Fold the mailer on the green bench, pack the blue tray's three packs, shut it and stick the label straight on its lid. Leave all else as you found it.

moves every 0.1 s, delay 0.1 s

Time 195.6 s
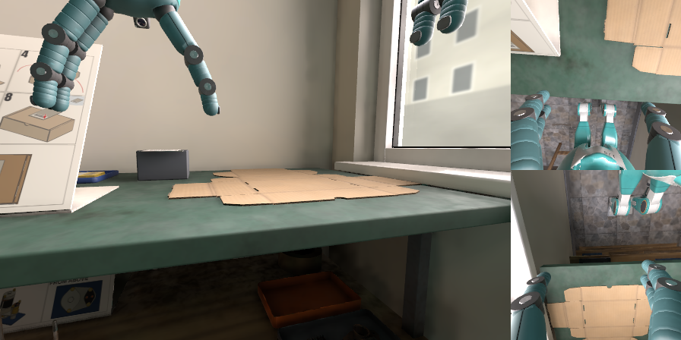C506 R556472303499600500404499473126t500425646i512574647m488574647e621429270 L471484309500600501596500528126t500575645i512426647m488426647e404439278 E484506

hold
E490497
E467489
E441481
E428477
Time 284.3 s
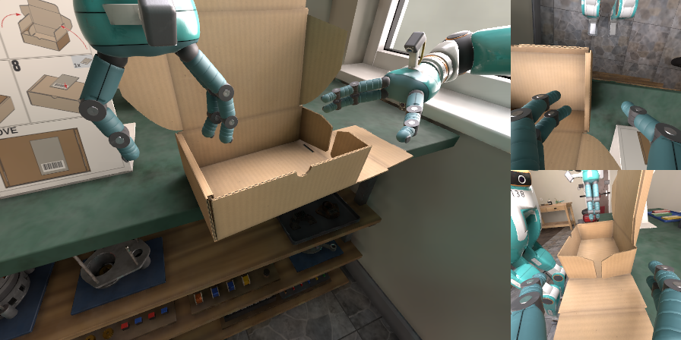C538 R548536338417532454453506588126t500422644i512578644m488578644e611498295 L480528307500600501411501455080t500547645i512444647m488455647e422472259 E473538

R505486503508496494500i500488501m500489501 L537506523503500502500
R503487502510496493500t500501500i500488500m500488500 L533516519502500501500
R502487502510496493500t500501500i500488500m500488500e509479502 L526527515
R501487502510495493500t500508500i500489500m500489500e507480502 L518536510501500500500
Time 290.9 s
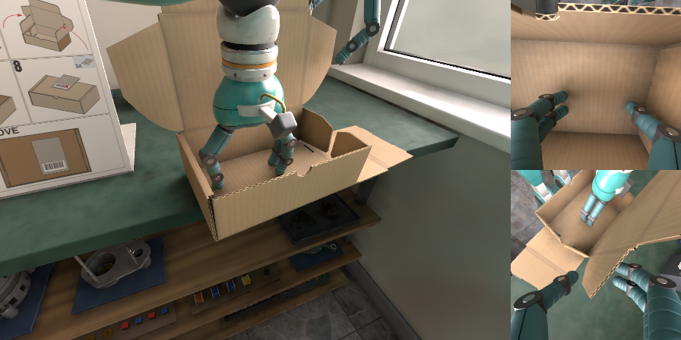C538 R532514355463591481412471537049t500466645i512533646m488532646e601476310 L500551319499600507411502455083t500552646i512452647m488452647e447482264 E473538

R525504512500500501500e511493495 L479510492499501502500
R521510495504500506500t500504500i500497500m500497500e529496482 L474510490t500496500i500502500m500502500
R517518476507500512500t500502500i500498500m500499500e548499466 L471510490499501502500t500488500i500513500m500508500
R515521467508499515500t500505499i500496499m500496499e552498458 L473510490499502502500t500480499i500520500m500514500
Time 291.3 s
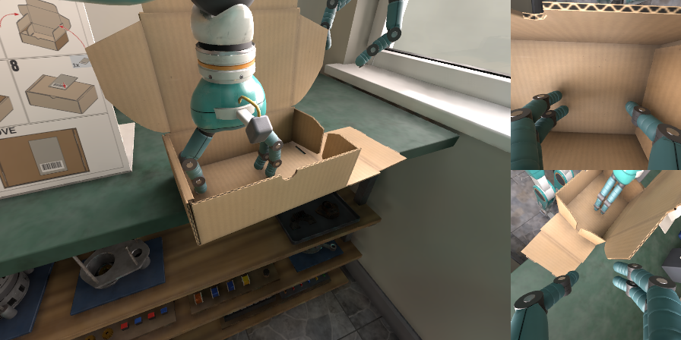C538 R542517355457589485414464535047t500468645i512532646m488532646e607473306 L492551316498600507410501457086t500552646i512444646m488453647e440483262 E473538

R512522468508499516500t500499500i500499500m500500501 L476510490t500477498i500524500m500515499
R510520471509499516500t500499500m500500501 L476510491500501501500t500483498i500521500m500509499
R510523472508499516500 L475510491t500496500i500515501m500499500
R509525473509499517500 L474510490499501501500t500506501i500509501m500493501
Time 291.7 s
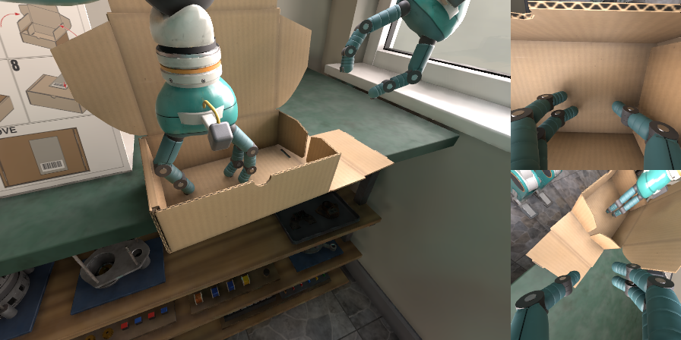C538 R546525341437578494424441528045t500468645i512531646m488531647e627471289 L484550314498600507409501459053t500531644i512453645m488467646e430483260 E473538

R509526474509499518500m500500499 L473510490499502501500t500511501i500504501m500491501
R507529475510499519500 L470510489499502502500t500512501i500502501m500493500e478499489
R504532476512499521500 L468510488499502502500t500513502i500501501m500494500
R499532477512499522500 L467510488t500513501i500500501
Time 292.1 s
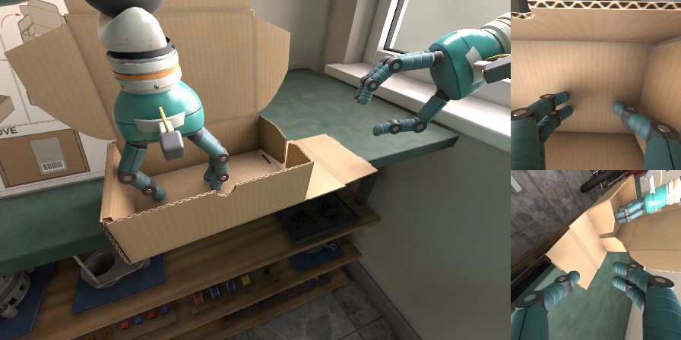C538 R548535331418557503444419516045t500468645i512531646m488531646e636483271 L474550310499600508408502461060t500534644i512455646m488459647e421482256 E473538

R494532479512499522500 L468510488498502501500t500512501i500499501m500497500
R488531482512498523500e472563463 L476512491i500498501m500498500
R484530485512498522500 L487514495t500510501m500498500
R487520491508499514500 Lt500510501
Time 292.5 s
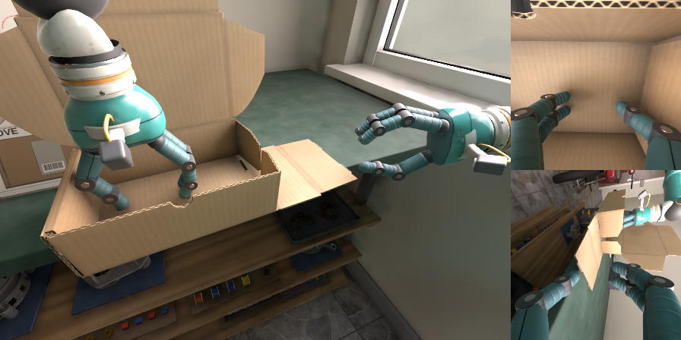C538 R546547323403524510476403499045t500468645i512531646m488531646e630511252 L465551307499600507407502463065t500537645i512456646m488455647e413482252 E473538

hold
Li500497501m500499500
hold
R499501500 Lt500511501
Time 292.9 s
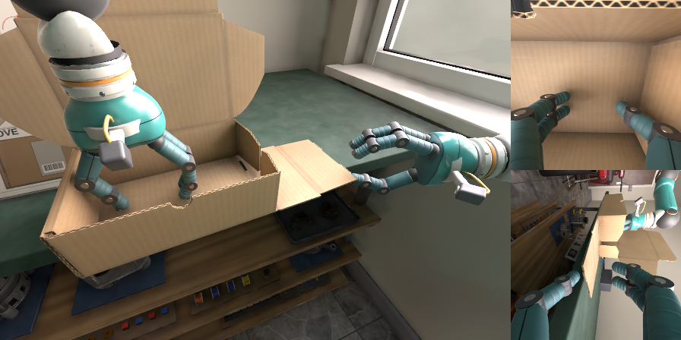C538 R543550321402515511484401494045t500468645i512531646m488531646e623520248 L465551307499600507407501463065t500537645i512456645m488454647e413481252 E473538

Lm500499500
hold
R498500500
hold
R499501500
hold
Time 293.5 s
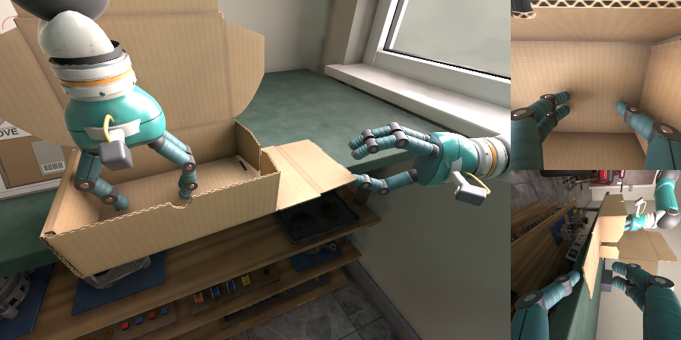C538 R543550321402515511484401494045t500468645i512531646m488531646e623520247 L465551307499600507407501463065t500537645i512456645m488454647e413481252 E473538

hold
R510516500500498500500 L497514498
R519532500500496500500 L500514499
R515538500500497500500 L500514500
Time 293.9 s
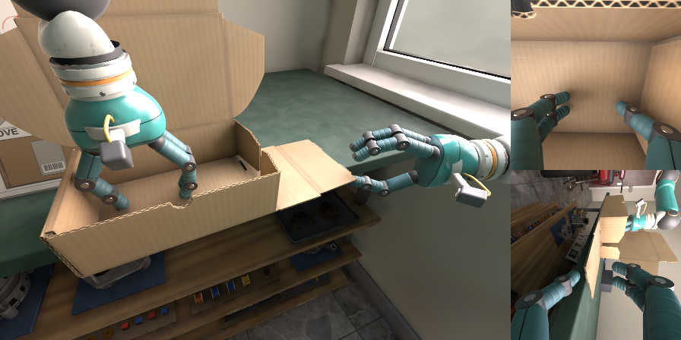C538 R545553321402515510484401494045t500468645i512531646m488531646e623521248 L466551308498600507407501463065t500538645i512456645m488454647e413482252 E473538

R502534500
R484522496e489510503
R473506493500499499500t500502500i500498500m500498500e496505498
R477484498502499496500t500505500i500496500m500497500e508494498
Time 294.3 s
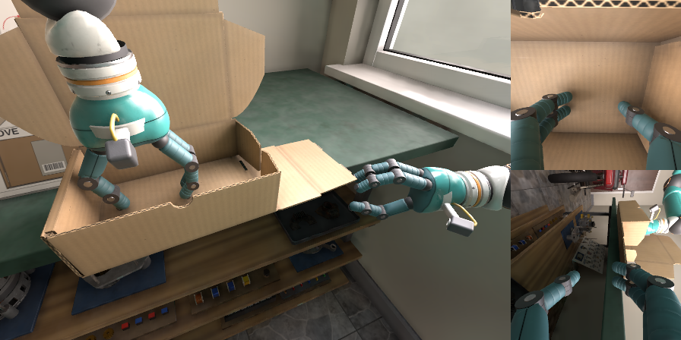C538 R547566320401515507485401493045t500468645i512531646m488531646e617526250 L466551308499600507407501463066t500541645i512459645m488455646e414482252 E473538

R488465504503498492500t500512497i500491498m500491498e520481503
R491457506504496489500t500519495i500485497m500486497e526471512
R489459504503495487500t500497501i500501501m500502501e525467520
R483462502503494487500i500507502e521466525
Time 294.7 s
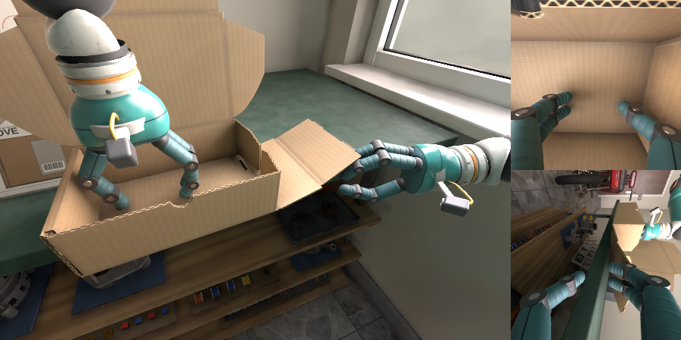C538 R539554319403525504475404488026t500479643i512522645m488522645e623519252 L466551308499600507407501463066t500541645i512459645m488455646e414482252 E473538

R478466500503494487500i500512502m500508502e516465530
R474470501503494487500i500510502
R472473502502494487500i500507501
R472478499501494487500i500505501
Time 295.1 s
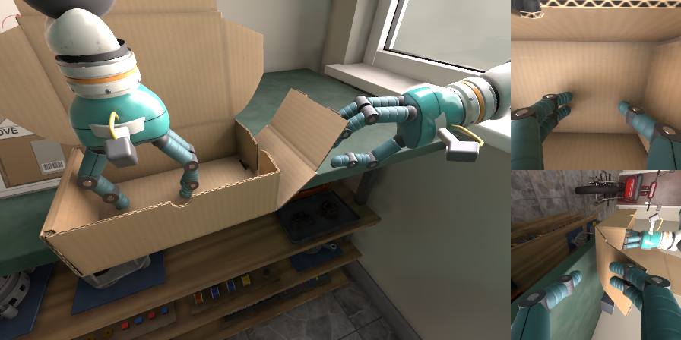C538 R531540319410544497457412481040t500471646i512528647m488528646e630504264 L466551308499600507407501463066t500541645i512459645m488455646e414482253 E473538

R472483494501494488500i500503500
R472487492501495489500
R473491491501496490500i500501500
R472495490501498492500
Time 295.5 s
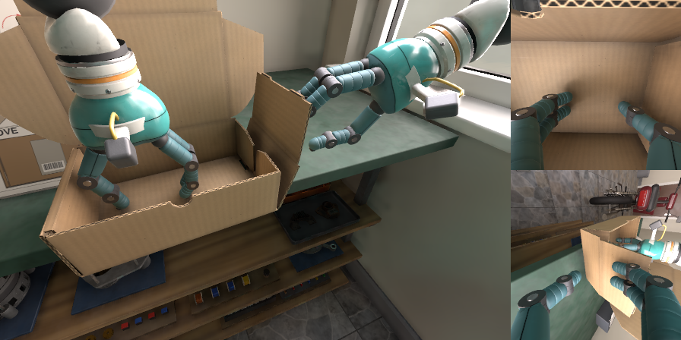C538 R520533316420560491444421475042t500470646i512531647m488528647e627493280 L466551308499600507407501463066t500541645i512459645m488455646e414482252 E473538

R471500489501499494500
R470507488500500498500i500500499
R472513489499500502500t500504500i500497500m500496500
R480514492499500500500t500504499i500499500m500497499
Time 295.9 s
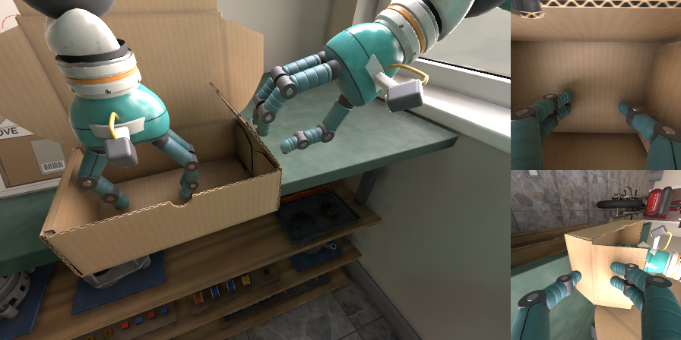C538 R508533312426567491437427473040t500470646i512528646m488528647e620493289 L466551308499600507407501463066t500541645i512459645m488455646e414482252 E473538

R489512496501500497500t500512497i500493499m500492498
R494508498501500497500t500507498i500495499m500496499
R494506498t500504500i500497500m500499500 L496514498500500501500
Ri500497500
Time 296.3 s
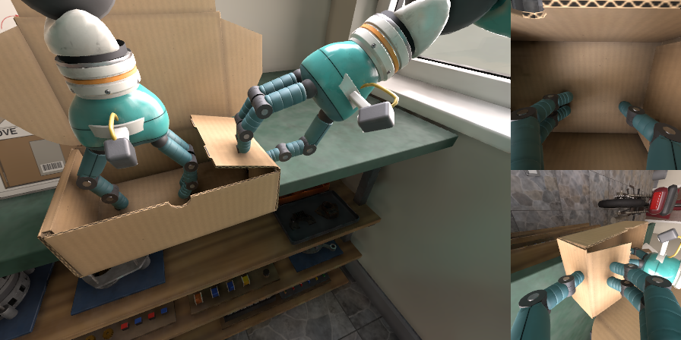C538 R504537310428569492436429472032t500475644i512527646m488522645e616497291 L466551308498600507407501463067t500542645i512460645m488456646e413482252 E473538

hold
hold
R501508500493499514500
R506512503488499526500
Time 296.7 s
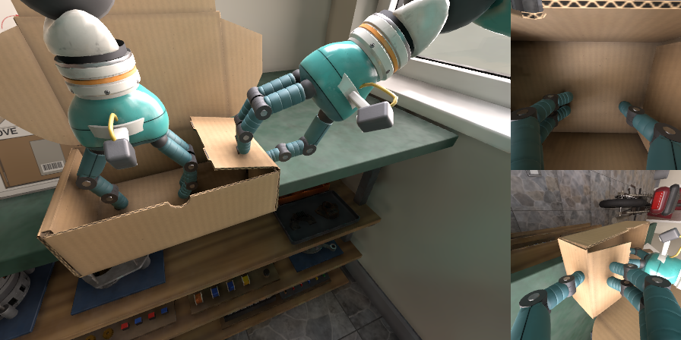C538 R504537310428569492435429472032t500476644i512527646m488523646e616497291 L466551308498600507407501464067t500542645i512460645m488456646e413482252 E473538

R508513505487500529500
R506511505490501525500
R503515503494501515500
R501521501
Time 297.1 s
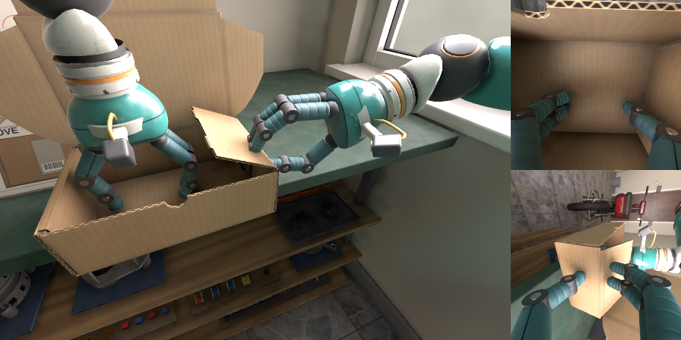C538 R506539311409536482466407485031t500477644i512528647m488523646e618511277 L466551308498600507407501464074t500547645i512458645m488454646e413481252 E473538

R500522501
R499521500
R499517500
R499510500500500497500
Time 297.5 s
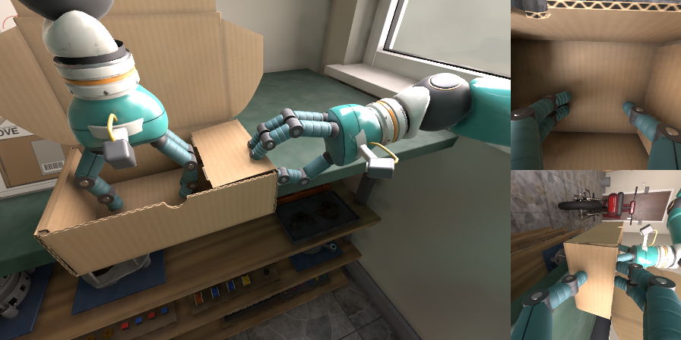C538 R507544311406530482472405486037t500480643i512535648m488534647e616517273 L466551308498600508407501464074t500548645i512458645m488454646e413482252 E473538

R497495499504500487500t500498501i500486498m500486499
R494481498509500478500t500500501i500485498m500485498
R493482498510501476500t500502499i500487498
R494491498509501479500t500505499i500491499m500492499
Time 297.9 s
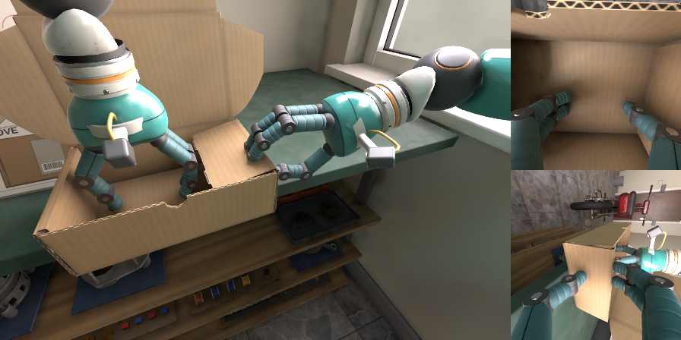C538 R506541310413547484457412480033t500478644i512529646m488527646e619507280 L466551308498600507407501464074t500548645i512458645m488454646e413481252 E473538

R494498498509501480500t500503499i500496500m500497500
R494500498509501480500
R494502499509501481500t500503500i500498500m500499500
R495505499509501482500
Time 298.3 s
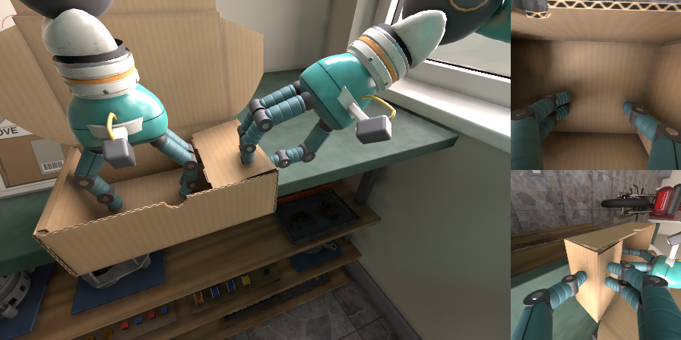C538 R504539310431573494432433470026t500479644i512524646m488520645e616494293 L466551308498600507407501464074t500548645i512458645m488454646e413481252 E473538

R495506499509501481500
R495508499509501480500i500497500
R494511498511501476500
R494514497513501473500t500501500i500497500
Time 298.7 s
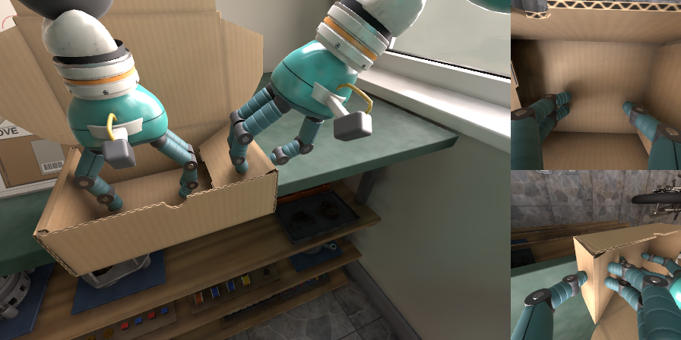C538 R504541310454588507416459463025t500480644i512524646m488520645e605494302 L466551308498600508407501464074t500548645i512458645m488454646e413482252 E473538

R494515497513501474500i500499500
R494517498510500478500t500500499i500501500m500501500
R496517498507500483500t500499500i500502500m500502500
R497517499504500488500t500501500i500499500m500502501
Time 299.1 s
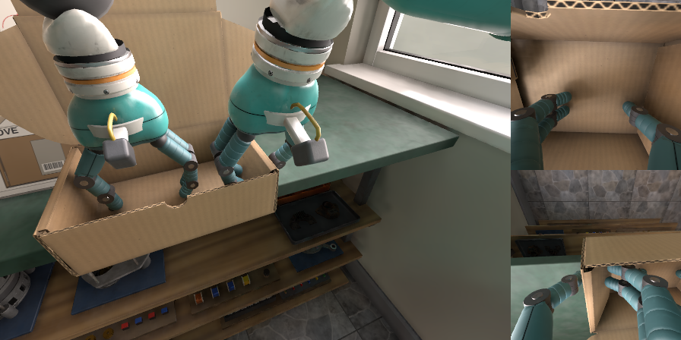C538 R503546309487596525408497460028t500477645i512524646m488520645e583497310 L466551308498600507407501464074t500548645i512458645m488454646e414481252 E473538

R500512500501500496500t500507499i500495499m500497500
R503506501498500503500t500514496i500489498m500491498
R505502502496500507500t500522491i500483495m500484495
R504501503495499508500t500523490i500483494m500483494
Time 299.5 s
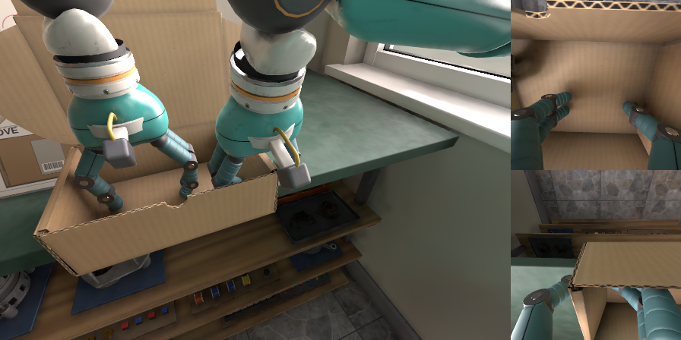C538 R503549309494596528408505461026t500479645i512523646m488520646e578499311 L466551308498600507407501464074t500547645i512458645m488454646e414481252 E473538

R504501502495499509500t500519492i500485495
R505500502495500510500t500515494i500486496m500486495
R505500503496500509500t500512496i500489497m500487496
R505500503496500508500t500512495i500489497m500486495
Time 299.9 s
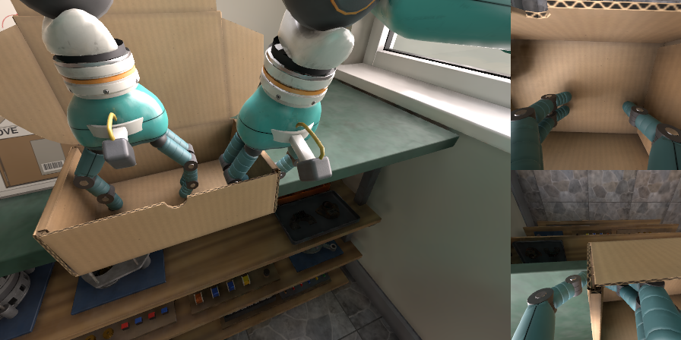C538 R505550310481596522409490460015t500485643i512518645m488517645e589498308 L466551308498600507407501464074t500547645i512458645m488454646e413481252 E473538

R505500503497500506500t500513495i500488496m500485494
R505500503t500513494i500487495m500483493
R503500502502500495500t500514494i500484494m500480492
R500499501505501488500t500513494m500481492
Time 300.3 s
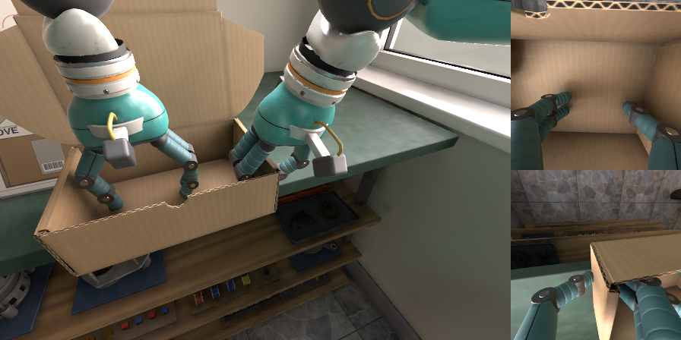C538 R506550310472594518410481460006t500491642i512514645m488514645e596497305 L466551308498600507407501464074t500547645i512458645m488454646e414481252 E473538

R500499501505501490500t500512495
R501500501502500495500t500513494m500482492
Rt500514494i500488496
hold
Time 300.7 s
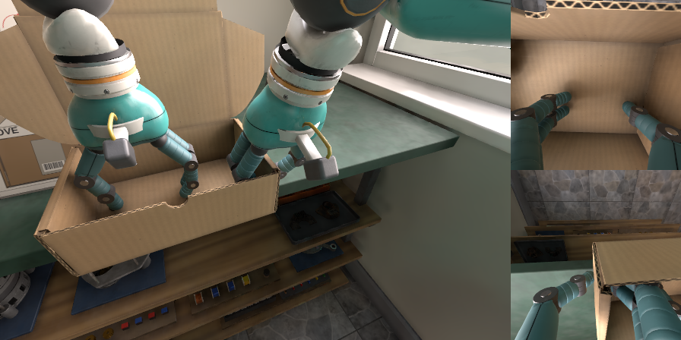C538 R506550310483596523409493460004t500491642i512512644m488512645e589498308 L466551308498600507407501464074t500547645i512458645m488454646e414481252 E473538

Ri500487495m500482492
R502502502
R502504501t500510495i500490496m500486494
R501505501t500504498i500497499m500495498
R500505501t500499500i500501500m500501500
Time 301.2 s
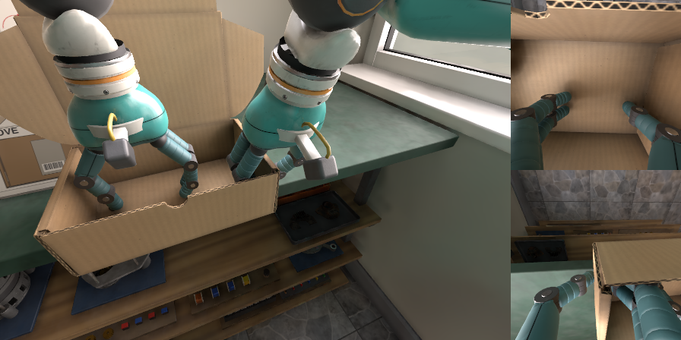C538 R506550311483596523409494460004t500491643i512513645m488512645e589498308 L466551308498600507407501464074t500547645i512458645m488454646e414481252 E473538

R499502500t500498500i500502500m500502500
R498496500t500497500i500503500m500503500
R498476500t500496500i500504500m500504500
R499458502499500500500t500492501i500505501m500505501
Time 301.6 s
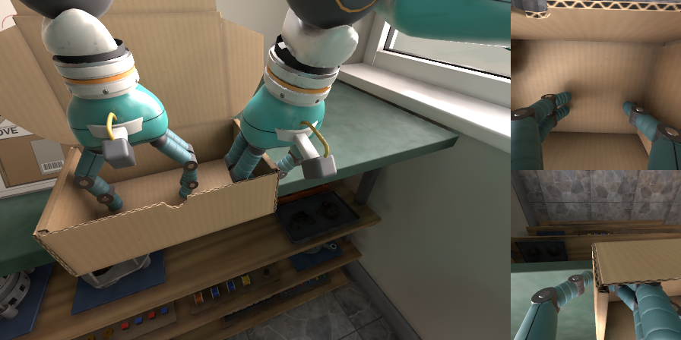C538 R505548310484596523409494460010t500488643i512515645m488515645e588498308 L466551308498600507407501464074t500547645i512458645m488454646e413481252 E473538

R501457508496500497500t500490502m500505501
R502468515491500493500t500492502i500503501
R500482523485500489500i500502501
R497494526482500488500t500499501
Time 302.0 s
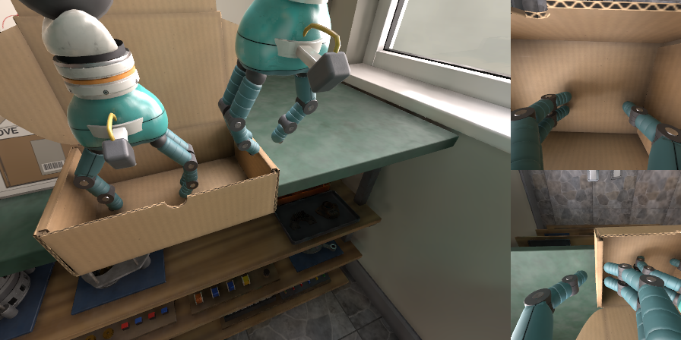C538 R506532314490598514408497460024t500478645i512520646m488520646e585489313 L466551308498600507407501464074t500547645i512458645m488454646e413481252 E473538

R497504518488500492500m500501500
R499511507
R500516501500500499500
R500518501
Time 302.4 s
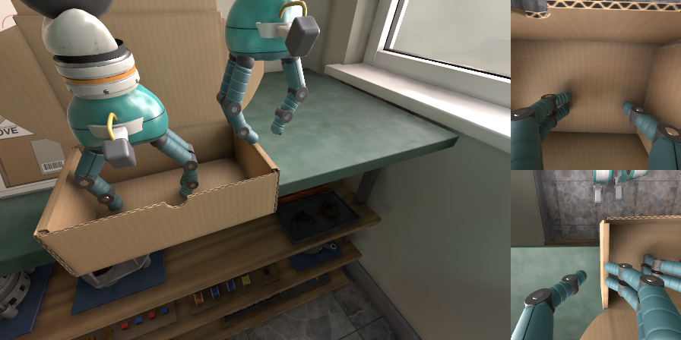C538 R506534319499600500408499460025t500478646i512520646m488521646e579487316 L466551308498600507407501464074t500547645i512458645m488454646e413481252 E473538

R501517502500500499500
Ri500503503
Ri500505505
Ri500506506
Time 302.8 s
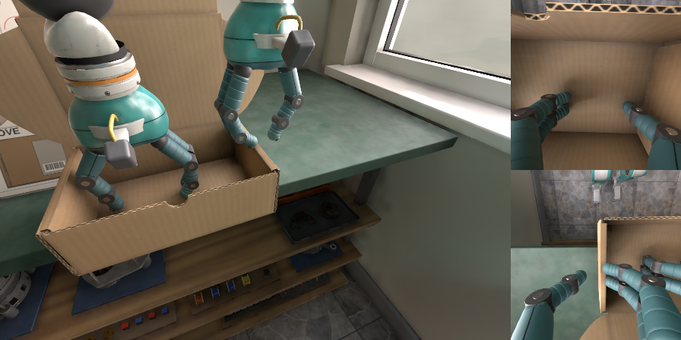C538 R505535319498600499408498460024t500478646i512518643m488521646e579488315 L466551308498600508407501464074t500547645i512457645m488454647e414482253 E473538

R503509503t500497500i500509506m500503501 L499513498
R502495502501501498500i500511507 L500511498
R502480500501502498500i500512506 L500508499
R509472497i500507503m500501500e509474505 L500507499
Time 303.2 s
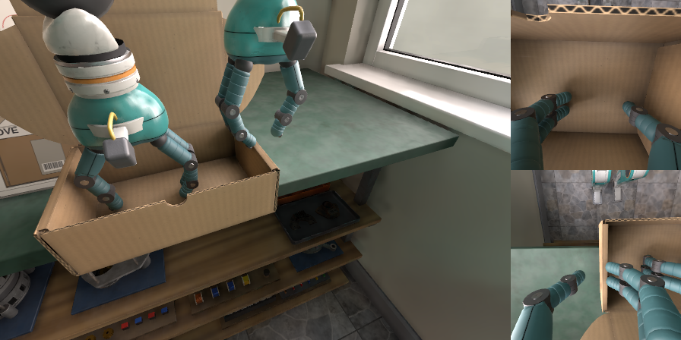C538 R505533319500600498408499461031t500476646i512525648m488523647e579487315 L466550308498600507407501464074t500548645i512458645m488454646e414481252 E473538

R520474495t500497500i500501499m500503500e522470502 L503507499
R528482499501499501500t500494500i500502498m500506500e530478496 L516507505
R530489504501496501500i500501498 L530507511500500501500
R531494510502493501500i500502498 L538507515
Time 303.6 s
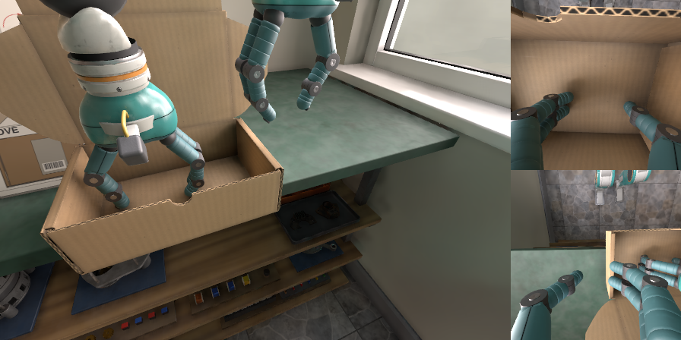C538 R514523318499600501408499460039t500472646i512528648m488527647e586477316 L470550310498600507407501463075t500550645i512461645m488454647e416482254 E473538

R531497513503490502500 L539507516501500502500
R531498515504489502500 L538507518503500502500
R531498517504489502500 L535507521505500503500
R531499520504490502500 L532507526506501503500
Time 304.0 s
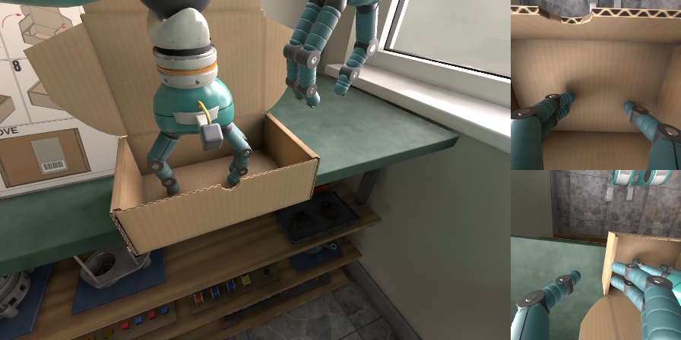C538 R527521323496600506415499447043t500469646i512530647m488529647e601472311 L485550317497599510407501464074t500549646i512463645m488454647e430482260 E473538

R530500522503490502500 L528507530507501504500
R528501524503490502500 L524507533508501504500
R524502524503491501500 L520507535508500504500
R515502516502495501500 L514507538508500505500i500486503m500499500
